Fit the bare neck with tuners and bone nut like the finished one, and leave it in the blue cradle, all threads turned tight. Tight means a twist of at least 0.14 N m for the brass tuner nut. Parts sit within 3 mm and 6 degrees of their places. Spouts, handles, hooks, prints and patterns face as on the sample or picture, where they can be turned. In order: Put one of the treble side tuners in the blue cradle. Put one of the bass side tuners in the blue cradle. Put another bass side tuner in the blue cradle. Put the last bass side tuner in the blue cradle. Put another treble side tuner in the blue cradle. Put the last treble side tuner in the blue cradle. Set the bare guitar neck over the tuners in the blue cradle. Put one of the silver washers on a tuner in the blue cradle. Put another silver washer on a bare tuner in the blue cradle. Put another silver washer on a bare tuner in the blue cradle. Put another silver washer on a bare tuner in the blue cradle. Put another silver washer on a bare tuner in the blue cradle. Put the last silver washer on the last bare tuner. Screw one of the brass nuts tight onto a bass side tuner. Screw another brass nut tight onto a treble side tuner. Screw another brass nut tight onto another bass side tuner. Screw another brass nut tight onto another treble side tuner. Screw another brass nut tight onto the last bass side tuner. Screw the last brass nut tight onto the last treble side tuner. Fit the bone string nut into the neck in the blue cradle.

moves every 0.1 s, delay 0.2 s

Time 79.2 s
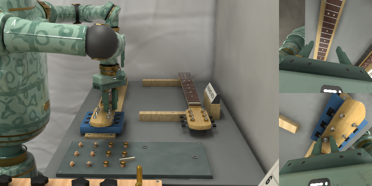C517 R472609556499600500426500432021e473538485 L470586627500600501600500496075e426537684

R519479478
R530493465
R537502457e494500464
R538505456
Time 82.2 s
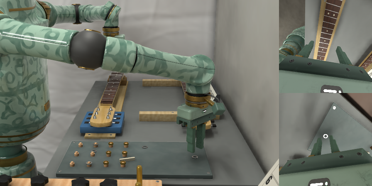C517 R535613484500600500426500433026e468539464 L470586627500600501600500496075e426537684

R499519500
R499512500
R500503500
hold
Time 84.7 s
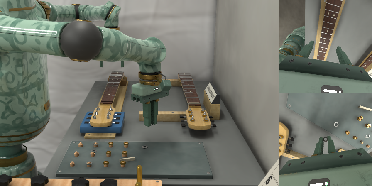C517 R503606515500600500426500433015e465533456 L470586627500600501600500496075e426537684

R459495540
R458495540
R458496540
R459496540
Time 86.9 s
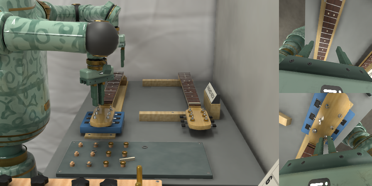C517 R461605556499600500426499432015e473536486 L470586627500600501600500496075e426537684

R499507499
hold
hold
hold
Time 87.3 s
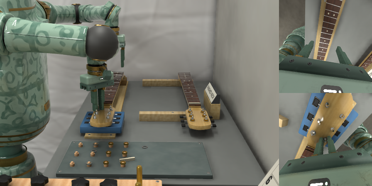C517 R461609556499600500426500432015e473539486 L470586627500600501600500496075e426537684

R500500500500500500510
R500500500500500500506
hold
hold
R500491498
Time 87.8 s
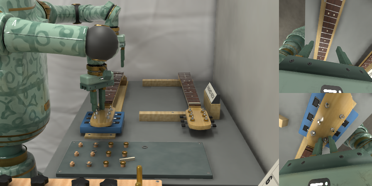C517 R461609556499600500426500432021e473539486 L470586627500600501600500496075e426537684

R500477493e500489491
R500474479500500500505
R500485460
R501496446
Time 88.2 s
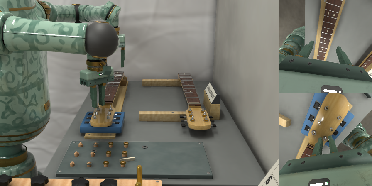C517 R461603554499600500426500432021e473537484 L470586627500600501600500496075e426537684

R501500441
R501502441
R501504442
R501507442
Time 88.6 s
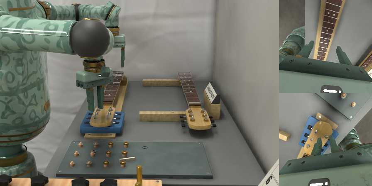C517 R462601533499600501426500432026e469533464 L470587627500600501600500496075e426537684

R502509442
R502510442
R501510442
R500509442
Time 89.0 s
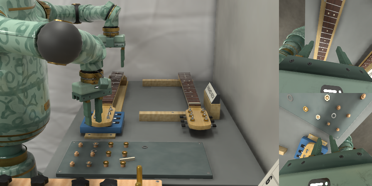C517 R462605509499600501426500432026e456531441 L470586627500600501600500496075e426537684

R501509442
R502509444
R502509447
R501507461
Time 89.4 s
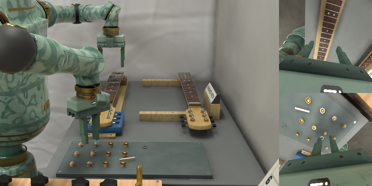C517 R463608485499600501426500432026e436531423 L470586627500600501600500496075e426537684

R500503480
hold
hold
hold
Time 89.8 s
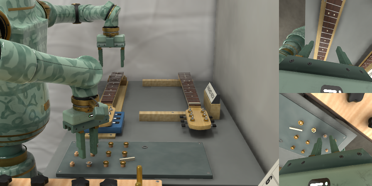C517 R463611472499600501426500432026e423532416 L470586627500600501600500496075e426537684

R500500500
hold
R500500501
hold
hold
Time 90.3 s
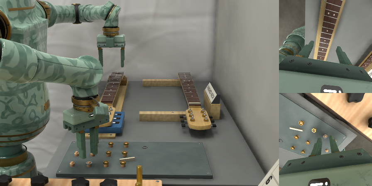C517 R463611472499600500426500432026e423532417 L470586627500600501600500496075e426537684

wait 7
R500500499
hold
hold
hold
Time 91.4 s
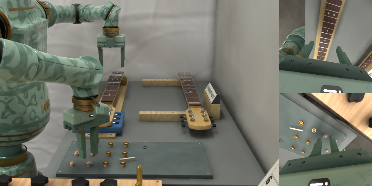C517 R463611472499600500426500432026e423532417 L470586627500600501600500496075e426537684

R501506499
R502514498
R501518499
R500517500
R500512500500500499500
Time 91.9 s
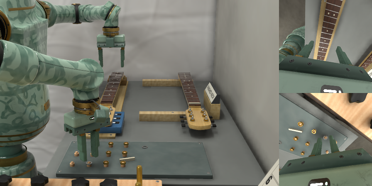C517 R464614471499600500426500432026e424533417 L470586627500600501600500496075e426537684

hold
R499501500
hold
hold
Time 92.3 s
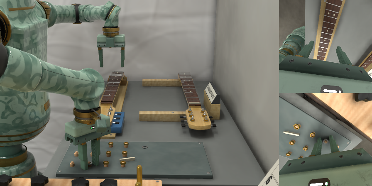C517 R464619471500600500426500433026e425535417 L470586627500600501600500496075e426537684

R499501500500500500474
hold
hold
hold
hold
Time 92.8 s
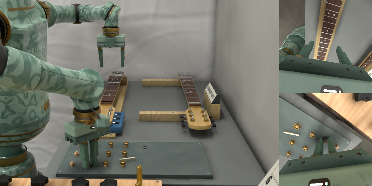C517 R464619471500600500426500433016e425535417 L470586627500600501600500496075e426537684

hold
R500484500
R500469504
R502471522
R503483541
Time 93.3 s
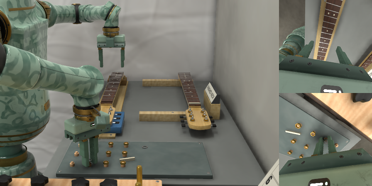C517 R464615471500600500426500433016e424534417 L470587627500600501600500496075e426537684

R505491553
R505493555
R505493554
R504494554e544499539
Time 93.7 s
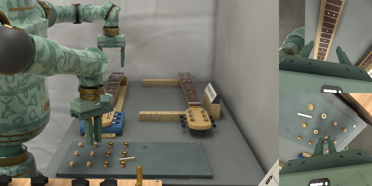C517 R466608488500600499426499432016e436532423 L470587627500600501600500496075e426537684

R505494555
R505494555
R505494554
R505494554
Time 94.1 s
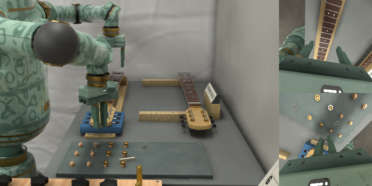C517 R468605511500600499426499433016e455532439 L470586627500600502600500496075e426537684

R505494554
R505495553
R504499547
R503503537
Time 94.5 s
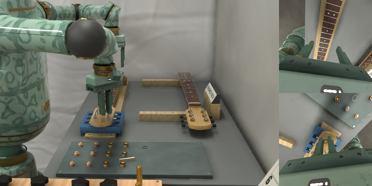C517 R470603533500600499426499433016e467532460 L470586627500600501600500496075e426537684

R502503521
hold
hold
hold
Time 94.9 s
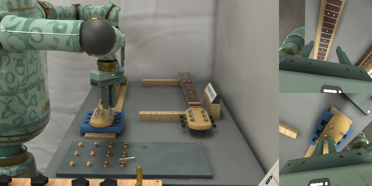C517 R471604547500600500426500433016e472534475 L470587627500600501600500496075e426537684

hold
R500500500
hold
R500501500
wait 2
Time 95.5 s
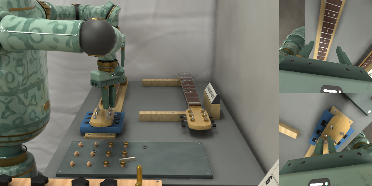C517 R471604546500600500426500432016e472534475 L470586627500600501600500496075e426537684

hold
R500504499
R500509499
R500513499
R499512500
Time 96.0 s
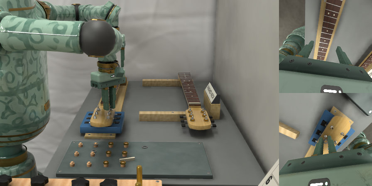C517 R472605546500600500426500432016e472534475 L470586627500600501600500496075e426537684

R499508500
hold
hold
R499504500
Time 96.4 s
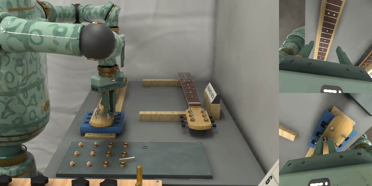C517 R472608546500600500426500433016e472536476 L469586627500600501600500496075e426537684

hold
R499503500
R499502500
hold
R498502500
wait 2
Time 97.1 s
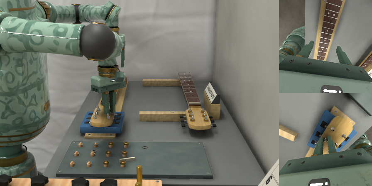C517 R472608546500600500426500433016e472536475 L470586627500600501600500496075e426537684

R499502499
R500502499
hold
R501502500
hold
R501502501
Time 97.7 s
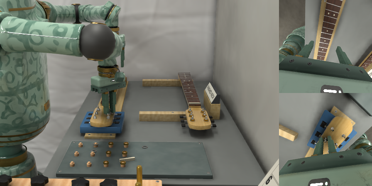C517 R472608546500600500426500432016e472536475 L470586627500600501600500496075e426537684

hold
R500502501
R499502501
hold
hold
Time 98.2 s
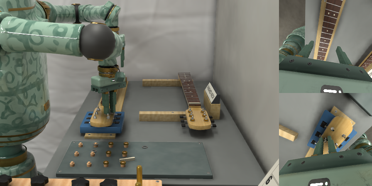C517 R472608546500600500426500433016e472536476 L469586627500600501600500496075e426537684

R500502500
R500503500
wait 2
R501502499
R502501497
R502502497
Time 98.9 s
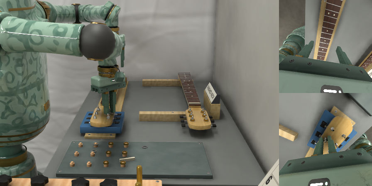C517 R472608546500600500426500433016e472536476 L469586627500600501600500496075e426537684

R501503499500500500510
R500502499500500500505
R500501500
hold
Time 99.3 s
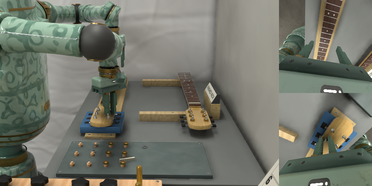C517 R472609545500600500426500433026e471537475 L470586627500600501600500496075e426537684

hold
hold
hold
R499485496
R498472490500500500505
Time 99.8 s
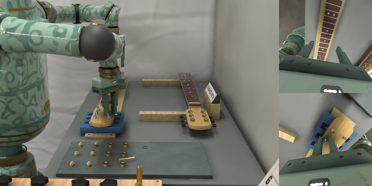C517 R472609545500600500426500432021e471537475 L470586627500600501600500496075e426537684

R495477473
R491492455
R490503446
R490509445
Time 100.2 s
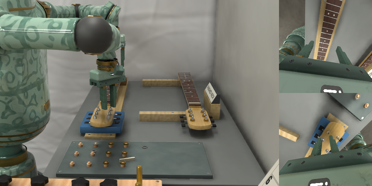C517 R471602538500600500426500432026e470532469 L470587627500600501600500496075e426537684

R490514447e474507452
R490517448
R491518452
R492515459
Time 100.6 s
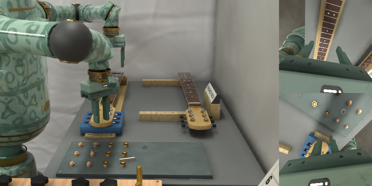C517 R467606516500600501426500432026e461532448 L470587627500600501600500496075e426537684

R494509476
hold
R500500499
hold
